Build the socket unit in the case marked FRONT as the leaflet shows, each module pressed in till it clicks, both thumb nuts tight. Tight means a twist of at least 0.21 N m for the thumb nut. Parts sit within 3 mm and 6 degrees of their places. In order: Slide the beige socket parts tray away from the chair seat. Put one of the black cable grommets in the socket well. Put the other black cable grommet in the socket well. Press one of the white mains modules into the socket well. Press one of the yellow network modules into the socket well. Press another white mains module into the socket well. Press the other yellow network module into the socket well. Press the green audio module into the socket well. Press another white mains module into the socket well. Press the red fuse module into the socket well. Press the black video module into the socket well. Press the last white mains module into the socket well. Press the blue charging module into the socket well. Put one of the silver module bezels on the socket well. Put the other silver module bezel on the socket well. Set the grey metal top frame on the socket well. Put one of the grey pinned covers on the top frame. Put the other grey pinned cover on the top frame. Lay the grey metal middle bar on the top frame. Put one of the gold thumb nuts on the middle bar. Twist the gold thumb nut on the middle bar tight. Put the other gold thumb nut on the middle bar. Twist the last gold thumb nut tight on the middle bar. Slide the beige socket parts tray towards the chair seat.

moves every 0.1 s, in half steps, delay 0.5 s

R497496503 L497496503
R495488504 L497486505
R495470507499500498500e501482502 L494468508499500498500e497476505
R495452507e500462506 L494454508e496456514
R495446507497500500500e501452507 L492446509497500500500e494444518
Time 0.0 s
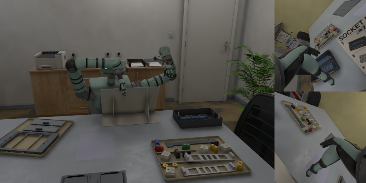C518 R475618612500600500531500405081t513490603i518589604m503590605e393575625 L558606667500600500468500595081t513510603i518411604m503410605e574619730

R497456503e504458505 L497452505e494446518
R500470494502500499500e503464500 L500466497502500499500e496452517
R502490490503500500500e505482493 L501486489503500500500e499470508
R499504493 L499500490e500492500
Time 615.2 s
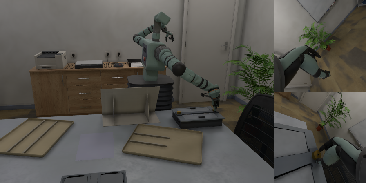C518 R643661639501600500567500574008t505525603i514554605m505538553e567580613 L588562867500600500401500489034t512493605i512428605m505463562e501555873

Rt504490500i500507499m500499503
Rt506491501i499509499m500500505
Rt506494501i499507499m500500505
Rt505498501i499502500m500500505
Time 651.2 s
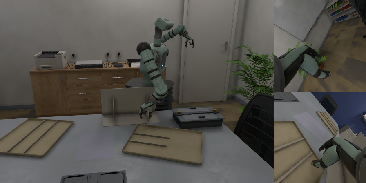C518 R513651582500600500400500503023t512515604i512564605m505536562e510548617 L635571833500600500405500532034t512493605i512428605m505463562e560566874

R444532561t500503500i500497500
R457524548t501508498i501491498m501500500 L498498501
R477512525t502522493i503477492m500500497
R494502508t500501500i500499500m500500501
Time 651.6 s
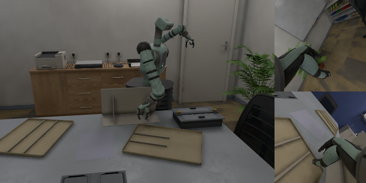C518 R507654588500600500400500503014t512521605i513558606m505536562e510547617 L635572833500600500405500532034t512493605i512428605m505463562e560566874

Rt500506498i501495498m500500499
R500498500t499492503i498510504m500500502
R500502500i499506502
R502528499
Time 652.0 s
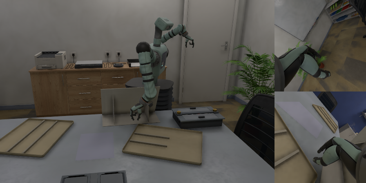C518 R497661600500600500400500503005t513527604i513551604m505537562e510547617 L634572834500600500405500532034t512493605i512428605m505463562e560566874

R502556496500498500500
R502560496
R502550499t500499500
R501540502
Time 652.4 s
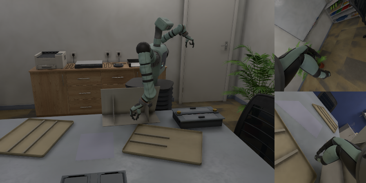C518 R496662600500600500400500503000t513531603i514548604m505537562e510548617 L635572834500600500405500532034t512493605i512428605m505463562e560566874

R501530502
R498516501
hold
hold
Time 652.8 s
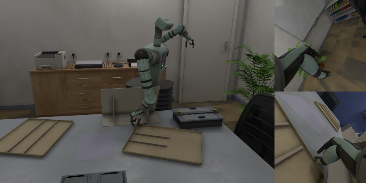C518 R497673599500600501400500502006t513526604i513552605m505537562e507558614 L635572833500600500405500532034t512493605i512428605m505463562e560566874

R500496500500498500500
hold
R500498500t500503500i500498500
Rt500505500i500495500
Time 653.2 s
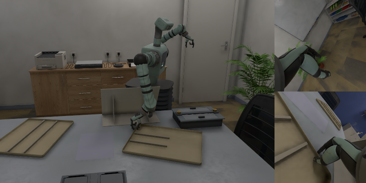C518 R497679599500600500400500502006t513526604i513552605m505537562e506565613 L635572834500600500405500532034t512493605i512428605m505463562e560566874

R502500499
Rt500505500i501495500
R500498500t500504500i501495500
Rt500504500i500499500
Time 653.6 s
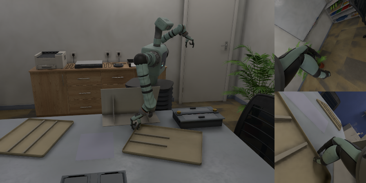C518 R497679599500600500400500501006t513526604i513552605m505537562e506565613 L635572834500600500405500532034t512493605i512428605m505463562e560566874

Rt500504500
Rt500504500i500501499
R502498499t501511496i502486495m500500499
R508498488t503521489i505474488m500500497
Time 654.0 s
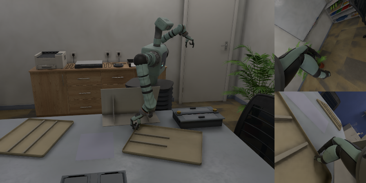C518 R497679599500600500400500501000t513531604i513548606m505537562e506565613 L635572834500600500405500532034t512493605i512428605m505463562e560566874

R515498474500498500500t504529482i507466480
R526498459499494498500t504527484m500500497
R532496451499494498500m500500497
R535496446500494500500
R534498445500492500500m500500497
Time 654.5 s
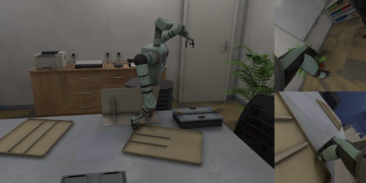C518 R497679599500600500400500501000t513535605i513548605m505537562e506565613 L635572834500600500405500532034t512493605i512428605m505463562e560566874

R534496445499492498500
R535496446499492498500
R535498446497492500500m500500498
R534498447497492500500
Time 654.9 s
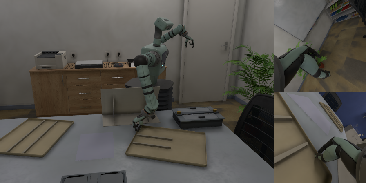C518 R501679592500600500400500499000t514537604i514546605m505537559e506568612 L634572834500600500405500532034t512493605i512428605m505463562e560566874

R530496456499492498500
R523496465499494498500t502527484m500500498
R514498480
hold
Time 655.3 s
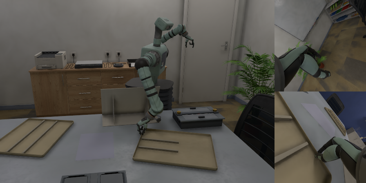C518 R508679580500600501400500494000t514536604i514546605m505537556e508573611 L634572834500600500405500532034t512493605i512428605m505463562e560566874

hold
R502496499
R503496497500498500500
R507496486
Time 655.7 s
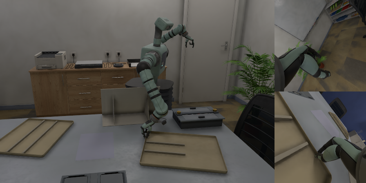C518 R514679571500600500401500489000t514536604i514546605m505537554e510578611 L634572834500600500405500532034t512493605i512428605m505463562e560566874

R513496476500496500500
R520498465500492500500
R523496456499492498500
R528496453499492498500
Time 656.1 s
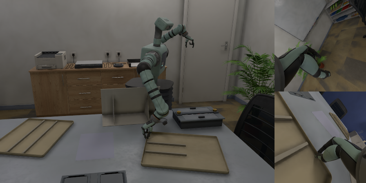C518 R515679570500600500401500489000t514536604i514546605m505537553e511578611 L634572834500600500405500532034t512493605i512428605m505463562e560566874

R531498453499492498500
R532496457497492500500
R532496460497492500500
R528498465500494500500
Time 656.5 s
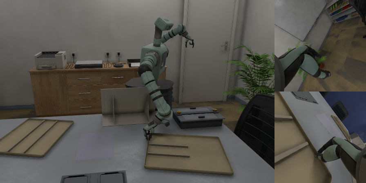C518 R518679564500600501401500485000t514537603i514546605m505537553e512581610 L634572834500600500405500532034t512493605i512428605m505463562e560566874

R522498473500494500500
R513496484
hold
hold
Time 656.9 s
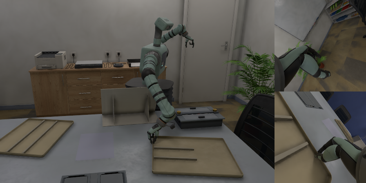C518 R524679554500600500402500480000t514537603i514546606m505537553e518588610 L634572834500600500405500532034t512493605i512428605m505463562e560566874

Rt501526484i507467479m500501499
Rt500520489i505474486
Rt500507497i502491497m500500501
Rt500499500i500501500m500499501
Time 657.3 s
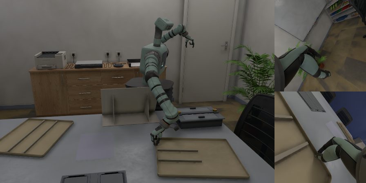C518 R527679550500600501403500477000t514537603i514546606m505537553e524593610 L635572833500600500405500532034t512493605i512428605m505463562e560566874

Ri500501500
Rt500499500i499501500
R500496500t500498500i500501499
Rt500494500i499505499m500500501
Rt499492501i499506499m500500502
R498492501m500499506
R498472501i500502500
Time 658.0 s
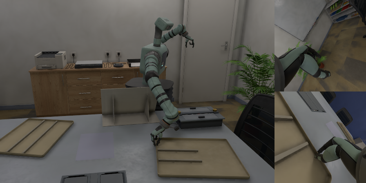C518 R527679549500600500403500477000t514535604i514548606m505537554e524593610 L635572834500600500405500532034t512493605i512428605m505463562e560566874

R498446504i500499500m500500503
R499422511m500500502
R498408520t500499500m500500502
R499404530
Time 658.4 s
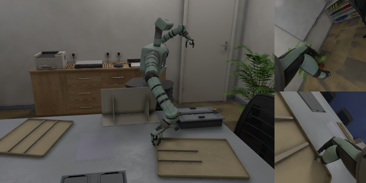C518 R528679549500600500403500477003t514529604i513553605m505537555e524593610 L635572833500600500405500532034t512493605i512428605m505463562e560566874

R501404536m500500502
R503404540
R501410541
R500422534m500501501
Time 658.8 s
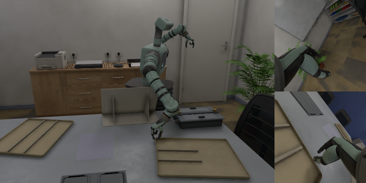C518 R528666551500600500403500477006t513526605i513553605m506536559e520583609 L635572833500600500405500532034t512493605i512428605m505463562e560566874

R499438527
R500466516
R501488504
hold
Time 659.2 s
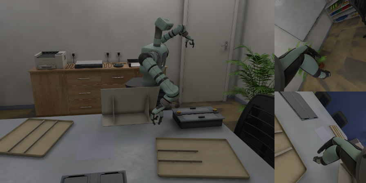C518 R528646558500600499403500476006t513526605i513553605m506536561e513563611 L635572833500600500405500532034t512493605i512428605m505463562e560566874

R499498498500500500500
hold
Rt500497500i500503500
R500496503t500491500i500509500
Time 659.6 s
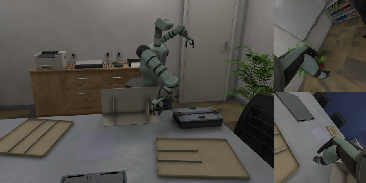C518 R528636563500600500403500477007t513526605i513553605m506537562e510552615 L635572834500600500405500532034t512493605i512428605m505463562e560566874

Rt500486500i500514500
Rt500487500i500513500
Ri500508500
hold
hold
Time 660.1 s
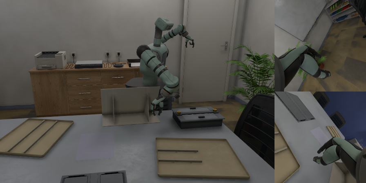C518 R528636563500600500403500477007t513525605i513553605m506537562e510552615 L635572833500600500405500532034t512493605i512428605m505463562e560566874

hold
hold
hold
hold
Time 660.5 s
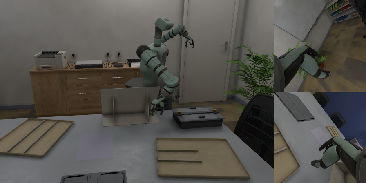C518 R528636563500600500403500477028t513512605i513567605m506537562e510552615 L635572833500600500405500532034t512493605i512428605m505463562e560566874

hold
hold
hold
hold
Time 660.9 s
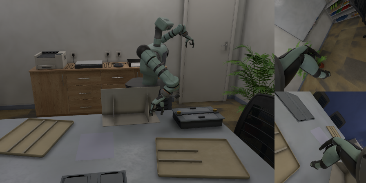C518 R528636563500600500403500477029t513510605i513568605m506537562e510552615 L635572833500600500405500532034t512493605i512428605m505463562e560566874

hold
hold
hold
hold
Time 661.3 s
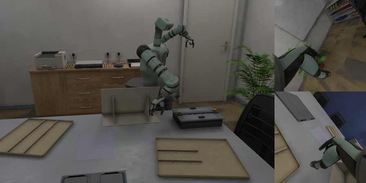C518 R528636563500600500403500477030t513510605i513568605m506537562e510552615 L635572833500600500405500532034t512493605i512428605m505463562e560566874

done
